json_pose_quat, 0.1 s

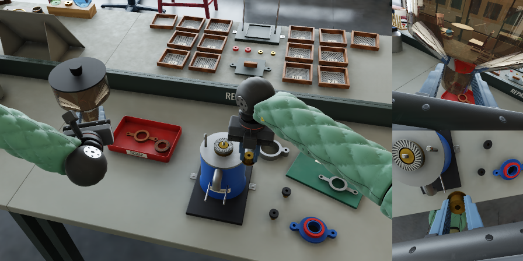R 729 -234 265, 0 0 -100, 9 -100 0, 23. L 668 179 371, 86 48 -16, 49 -87 0, 47. Base. Camera 102 -318 1016, 65 24 -72, 31 -95 -4
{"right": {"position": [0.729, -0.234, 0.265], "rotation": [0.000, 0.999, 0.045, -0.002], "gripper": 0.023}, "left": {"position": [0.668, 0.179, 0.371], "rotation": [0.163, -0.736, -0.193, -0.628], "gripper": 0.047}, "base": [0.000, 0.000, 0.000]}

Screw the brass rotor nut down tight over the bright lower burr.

{"right": {"position": [0.769, -0.194, 0.277], "rotation": [-0.001, 0.993, 0.114, 0.000], "gripper": 0.000}, "left": {"position": [0.669, 0.180, 0.371], "gripper": 0.037}}
